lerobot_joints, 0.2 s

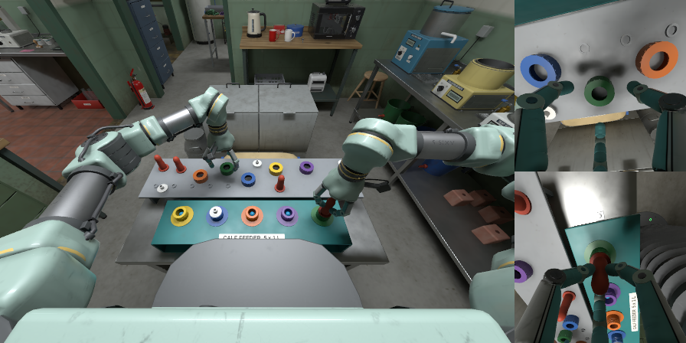R joints 91 52 -93 136 -126 107 91, 352 -213 167, 0 0 -100, -76 65 0, 18, tips 0 -17 146, 14 9 146, -15 8 146. L joints 76 24 -76 81 -144 119 124, 564 126 125, 0 0 -100, -33 94 0, 87, tips 0 52 146, 45 -26 146, -45 -26 146. Torso joints 369. Base. Head 0 50. Camera 103 -1 619, 64 0 -77, 0 -100 0
{"right_j1.pos": 90.5, "right_j2.pos": 52.0, "right_j3.pos": -92.5, "right_j4.pos": 136.2, "right_j5.pos": -125.6, "right_j6.pos": 107.0, "right_j7.pos": 90.7, "right_grip.pos": 12, "right_thumb_x.pos": 0.0, "right_thumb_y.pos": -17.1, "right_thumb_z.pos": 146.0, "right_index_x.pos": 14.3, "right_index_y.pos": 8.7, "right_index_z.pos": 145.9, "right_middle_x.pos": -14.9, "right_middle_y.pos": 7.6, "right_middle_z.pos": 145.7, "left_j1.pos": 76.5, "left_j2.pos": 23.8, "left_j3.pos": -75.8, "left_j4.pos": 81.3, "left_j5.pos": -144.0, "left_j6.pos": 119.0, "left_j7.pos": 124.3, "left_grip.pos": 62, "left_thumb_x.pos": 0.0, "left_thumb_y.pos": 52.1, "left_thumb_z.pos": 146.2, "left_index_x.pos": 44.7, "left_index_y.pos": -25.8, "left_index_z.pos": 146.3, "left_middle_x.pos": -44.6, "left_middle_y.pos": -25.7, "left_middle_z.pos": 146.4, "t1.pos": 368.6, "forward.pos": 0.0, "left.pos": 0.0, "turn_left.pos": 0.0, "pan.pos": 0.1, "tilt.pos": 50.0}

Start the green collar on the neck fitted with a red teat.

{"right_j1.pos": 90.4, "right_j2.pos": 52.0, "right_j3.pos": -92.6, "right_j4.pos": 136.1, "right_j5.pos": -125.6, "right_j6.pos": 106.8, "right_j7.pos": 90.2, "right_grip.pos": 2, "right_thumb_x.pos": 0.0, "right_thumb_y.pos": -8.0, "right_thumb_z.pos": 142.4, "right_index_x.pos": 3.4, "right_index_y.pos": 2.2, "right_index_z.pos": 140.5, "right_middle_x.pos": -4.5, "right_middle_y.pos": 1.2, "right_middle_z.pos": 140.3, "left_j1.pos": 76.1, "left_j2.pos": 23.7, "left_j3.pos": -75.8, "left_j4.pos": 81.2, "left_j5.pos": -144.1, "left_j6.pos": 118.6, "left_j7.pos": 124.4, "left_grip.pos": 60, "left_thumb_x.pos": 0.0, "left_thumb_y.pos": 49.7, "left_thumb_z.pos": 146.2, "left_index_x.pos": 42.9, "left_index_y.pos": -24.8, "left_index_z.pos": 146.3, "left_middle_x.pos": -42.7, "left_middle_y.pos": -24.8, "left_middle_z.pos": 146.4, "t1.pos": 368.6, "forward.pos": 0.1, "left.pos": 0.2, "turn_left.pos": 0.0, "pan.pos": 0.1, "tilt.pos": 50.0}
